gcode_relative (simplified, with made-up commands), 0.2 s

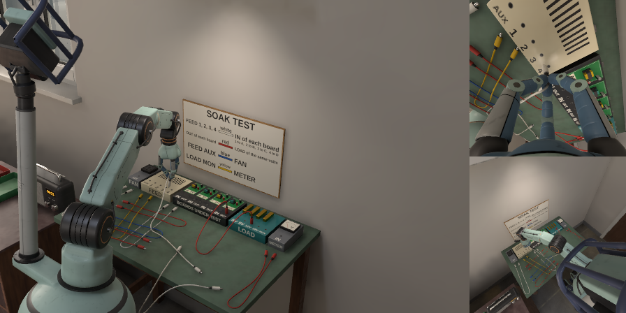R 596 255 114, 1 0 -100, 50 -87 0, 2, tips 0 -8 146, 9 4 147, -8 4 146. Base. Camera -763 -1004 1131, 74 51 -45, 58 -82 3

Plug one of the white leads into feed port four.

G91 G1 X-0.2 Y-0.1 Z0.6 A0.0 B0.0 C0.0 S0.0
